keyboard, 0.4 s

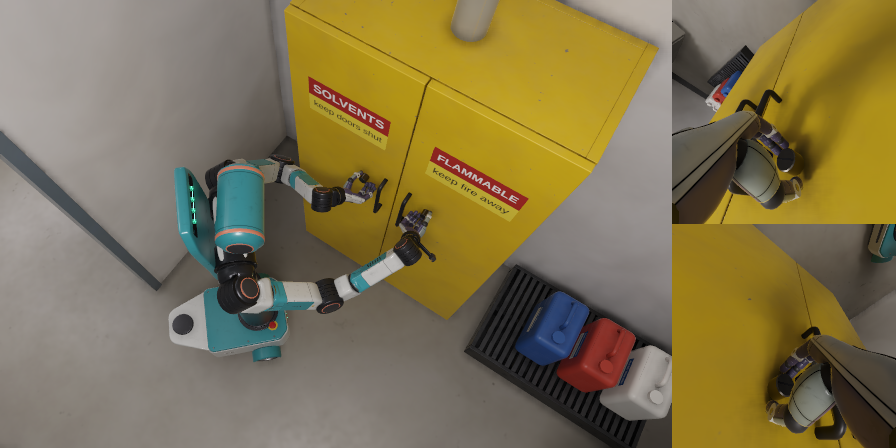R 342 1612 737, 56 0 83, -31 93 21, 44, tips 15 19 122, 20 78 122, 4 77 123, -13 76 119, -27 77 107. L 127 1611 883, 57 0 82, -51 -79 35, 43, tips 15 -18 122, 21 -77 123, 4 -76 123, -13 -76 120, -28 -78 107. Camera 2613, 1 92 40, 100 -1 0

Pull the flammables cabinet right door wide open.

R> a17 r1 s20 k3 q2 l5 x1 index 1 -1 0 middle 0 -1 0 L> a19 s23 x1
